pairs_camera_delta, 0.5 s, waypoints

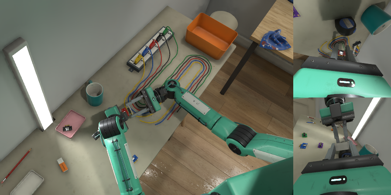R -68 54 1243, -88 44 -20, -43 -90 -11, 44. L -112 75 1241, 8 -16 98, -43 -89 -11, 23. Camera 1219, 13 -51 -85

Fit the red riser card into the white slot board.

R: position x=-8 y=+5 z=-1 rotation rx=+0.1 ry=+0.3 rz=+0.5 grip=-10 | L: position x=+13 y=-5 z=+0 rotation rx=+1.2 ry=+2.1 rz=+1.0
